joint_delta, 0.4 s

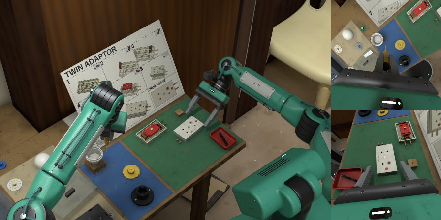R joints 72 27 -69 47 -59 91 -93, 723 -163 31, -28 73 -62, 93 36 0, 76. L joints 89 40 -70 98 82 -102 24, 637 203 208, 21 -2 -98, -52 -85 -9, 13. Torso joints 528. Camera -382 518 1493, 60 -30 -74, -43 -90 2

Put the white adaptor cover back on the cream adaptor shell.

R486497498520496479508500 L500500500500500500500487
